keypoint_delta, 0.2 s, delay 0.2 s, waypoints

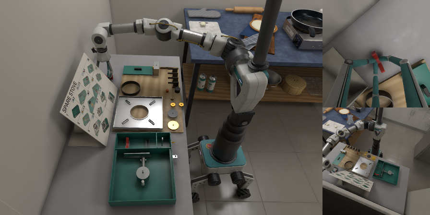R -314 943 1087, 0 100 1, 90 0 43, 6, tips 0 -8 198, 14 8 200, -5 0 198. Base. Camera 963, 3 75 66, 100 -4 0

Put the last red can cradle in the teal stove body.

R500474500505501502494501497t500510496i481488492m515495494
